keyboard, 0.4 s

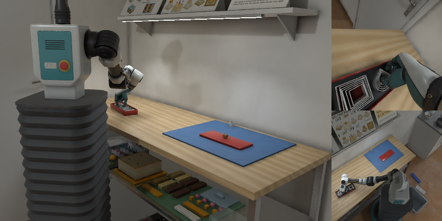R -282 467 1951, 0 100 0, -94 0 35, 12, tips 15 29 124, 14 69 125, 7 43 70, -10 41 64, -22 40 58. Base. Camera 500, 0 25 97, 100 -1 0

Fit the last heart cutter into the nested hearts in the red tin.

> d31 r31 s20 e11 z8 thumb 0 -6 0 index 1 3 0 middle 0 0 2 ring 0 -1 2 little 0 0 1
